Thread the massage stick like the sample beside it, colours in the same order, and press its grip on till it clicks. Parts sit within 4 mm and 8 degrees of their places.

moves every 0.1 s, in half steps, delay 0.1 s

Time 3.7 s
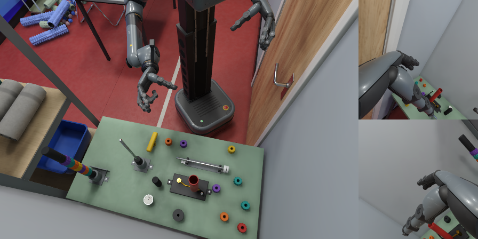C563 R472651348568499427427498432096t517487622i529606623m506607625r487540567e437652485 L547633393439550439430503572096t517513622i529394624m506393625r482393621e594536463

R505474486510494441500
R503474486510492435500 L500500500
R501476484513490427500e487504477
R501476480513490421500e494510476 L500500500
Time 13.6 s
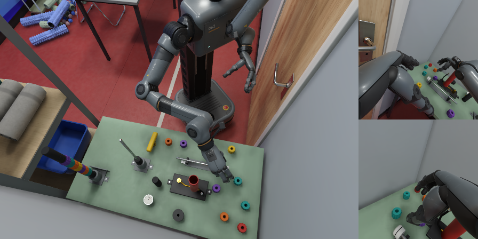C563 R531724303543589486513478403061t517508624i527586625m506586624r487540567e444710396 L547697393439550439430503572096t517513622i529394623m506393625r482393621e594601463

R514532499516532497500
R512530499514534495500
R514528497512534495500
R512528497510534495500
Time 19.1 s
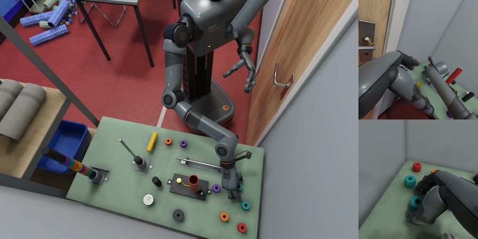C563 R546755290545588483465500406061t517508624i527586625m506586624r487540567e474721390 L547697393439550439430503572096t517513622i529394623m506393625r482393621e594601463

Rt500501500i500498500m500497500
Rt500503500i500495500m500495500
Rm500495500
Rt500503500i500495500m500495500
Rt500503500i500495500m500495500
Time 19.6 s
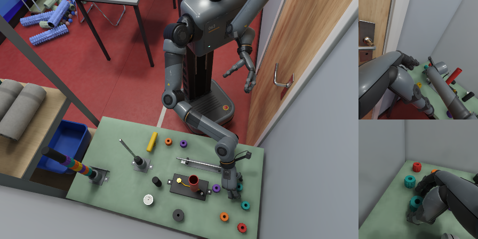C563 R546755290545588483465500406055t517510624i527582625m506582624r487540567e474721390 L547697393439550439430503572096t517513622i529394623m506393625r482393621e594601463

Rt500503500i500495500m500495500
Rt500503500i500495500m500495500
Rt500504500i500495500m500495500
Rt500504500i499495500m500495500
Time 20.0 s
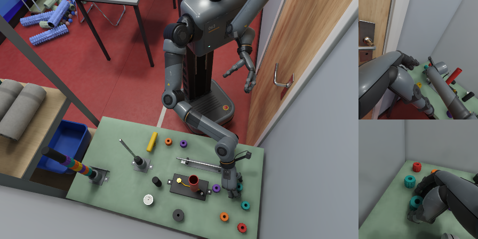C563 R546756290545588483465500406046t517513624i526576625m506576624r487540567e474721390 L547697393439550439430503572096t517513622i529394624m506393625r482393621e594601463

Rt500504500i499494500m500495500
Rt500505500i499494500m500495500
Rt500505500i499494500m500495500
Rt500501500i499494500m500495500
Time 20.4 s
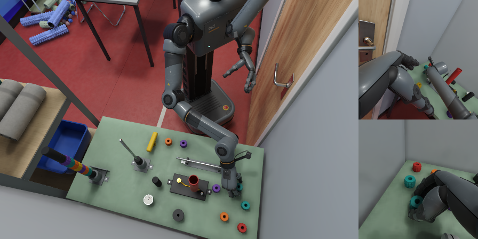C563 R546755290545588483465500406034t517518624i525569625m506569625r487540567e474721390 L547697393439550439430503572096t517513622i529394623m506393625r482393621e594601463

Rt500505499i500498499m500499499
Rt500512497i500496498m500497498r500500497
Rt501519496i500494498m500495498
R500498500i499492498m500493498r500500497
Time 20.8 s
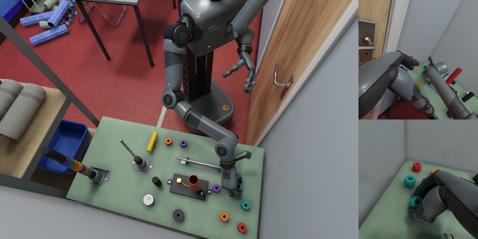C563 R546755290545588483465500406032t517519624i525568625m506568624r487540566e474721390 L547697393439550439430503572096t517513622i529394624m506393625r482393621e594601463

R500484500i499491498m500492498r500500497
R500468500t501513498i499492498m500493498r500500497
R498444502t501511498i499494498m500494498r500500497
R494424502r500500497
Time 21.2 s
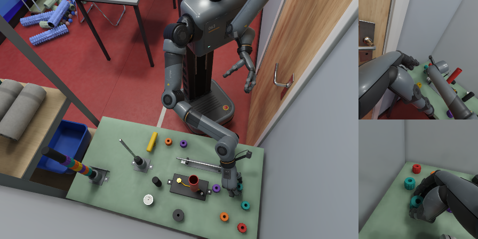C563 R546751290545588483465500406031t517520623i525567625m506569625r487540561e474720389 L547698393439550439430503572096t517513622i529394623m506393625r482393621e594601463

R484410505500502500500i500494499
R473402508r500501497e475476484
R459404511500502500500t502512498e465474488
R447410515502504500500t502514498i499493499m500493498
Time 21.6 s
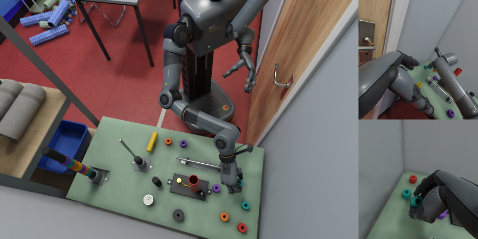C563 R542731291545588482464499407031t517520623i525567625m506568624r487541558e468715387 L547698393439550439430503572096t517513622i529394623m506393625r482393621e594601463

R437420518502504500500t502516497i499492498r500501499
R431424520500504500500i499491498m500492497
R425428519500504500500r500502499
R421430519500506502500
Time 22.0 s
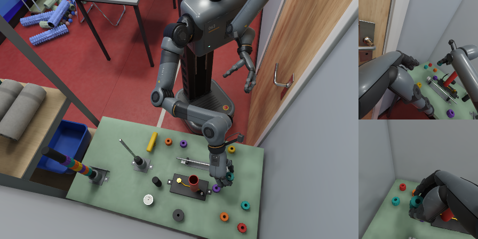C563 R529715295544588481461500408031t517520623i525567625m506568625r487542557e461713387 L547698393439550439430503572096t517513622i529394623m506393625r482393621e594601463

R421434517502506502500
R419440515502506500500e455478509
R415442513500506500500
R411444512500506500500t501511498i500494498m500495498
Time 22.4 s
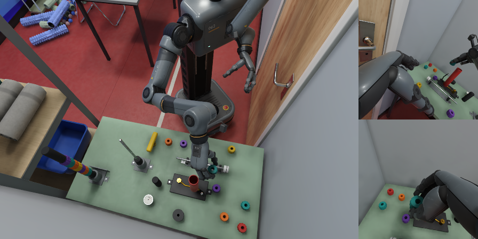C563 R512701298543588480457500409031t517520623i525567625m506568624r486543556e451709389 L547698393439550439430503572096t517513622i529394623m506393625r482393621e594601463

R409446510500508500500t501512498m500494498
R409450510502508500500t501511498m500495498
R409452510502508500500
R407452508500510502500
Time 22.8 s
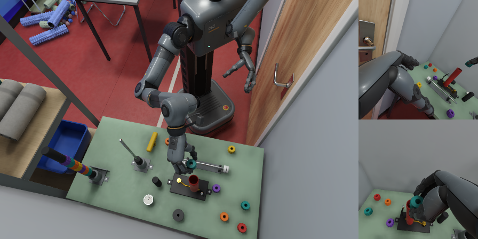C563 R490688301542588477452500412031t517520623i525567624m506568624r486543556e442704393 L547697393439550439430503572096t517513622i529394623m506393625r482393621e594601463

R405452508500510502500
R405456510500510500500
R403458512500512500500
R403460514500512500500
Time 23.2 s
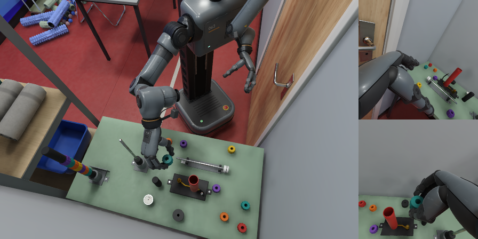C563 R469678303540588474446500416031t517520623i525567624m506568624r486543556e437701395 L547697393439550439430503572096t517513622i529394623m506393625r482393621e594601463

R405460518500512502500
R406462524500512502500e475480514
R408466532500512500500t502513498
R409472540500514500500t502512498
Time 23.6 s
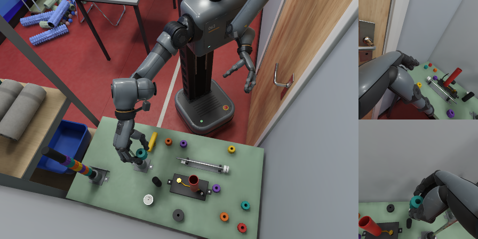C563 R447669307537588470438500421031t517520623i525567624m506568624r486543556e432698398 L547698393439550439430503572096t517513622i529394623m506393625r482393621e594601463

R414478553500514502500
R424484561502514502500t501514497i499493498m500494498
R440492564502512500500t501516497i499492498m500493498e473508540
R456498557500510500500t501517497e465502552
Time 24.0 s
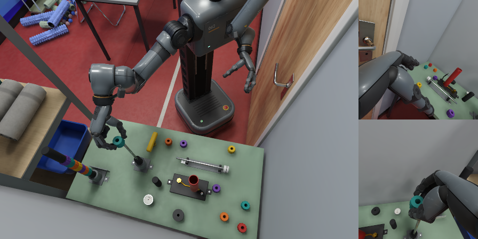C563 R431665317534588467431500427031t518520623i525567624m506568624r486543556e429699402 L547698393439550439430503572096t517513622i529394623m506393625r482393621e594601463

R476502529500508500500t501514497i499493498m500494498e472494538
R492502499502506500500t501512498i500494499e483488517
Rt501511499e492490505
hold
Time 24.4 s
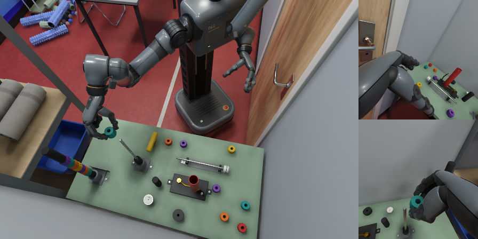C563 R424665324533588465427500432031t517520623i525567624m506568624r486543556e424698410 L547697393439550439430503572096t517513622i529394624m506393625r482393621e594601463

Rt501512498m500495498
hold
hold
hold
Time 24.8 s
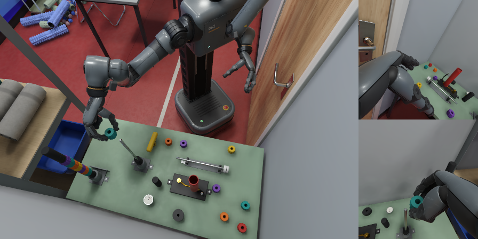C563 R425665323532588465427500432031t517520624i525567625m506568624r486543556e423697410 L547697393439550439430503572096t517513622i529394623m506393625r482393621e594601463

R514502493
R529502488
R533502488
R529502492
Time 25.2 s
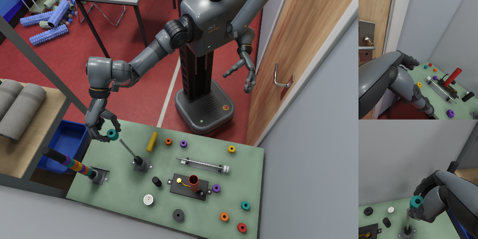C563 R428666322532588465427500432031t517520624i525567625m506568624r486543556e424697409 L547697393439550439430503572096t517513622i529394623m506393625r482393621e594601463

R516502495
hold
hold
R500502502
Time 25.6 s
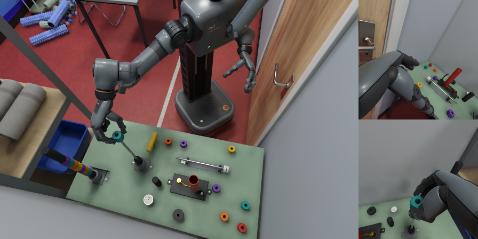C563 R431666321532588465427500432031t517520624i525567625m506568624r486543556e424697408 L547698393439550439430503572096t517513622i529394623m506393625r482393621e594601463

R502504502
R502508504
R500510502
R498510498
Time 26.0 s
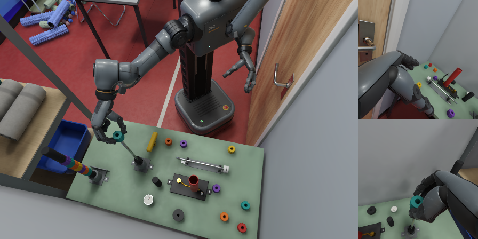C563 R432668321532588465427500432031t517520624i525567625m506568624r486543556e424699409 L547698393439550439430503572096t517513622i529394623m506393625r482393621e594601463

R498510496
R500510498
R500510498
R502510500
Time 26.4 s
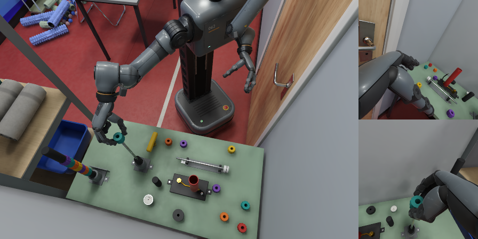C563 R431670320532588465427500432031t517520624i525567625m506568624r486543556e424700410 L547698393439550439430503572096t517513622i529394624m506393625r482393621e594601463

R502508502
hold
R500500500
hold
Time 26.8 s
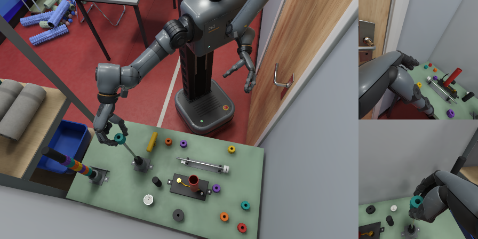C563 R431671320532588465427500432031t517520624i525567625m506568624r486543556e425701410 L547697393439550439430503572096t517513622i529394623m506393625r482393621e594601463

hold
R500516500
R500538500
R500560502
R500572502
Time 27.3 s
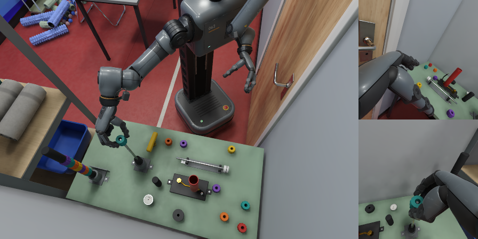C563 R431677320532588465427500432031t517520624i525567625m506568624r486543556e425703412 L547698393439550439430503572096t517513622i529394623m506393625r482393621e594601463

R500582502e507546545
R500588502e509544549
R500590502e513544547
R500590500e515540545
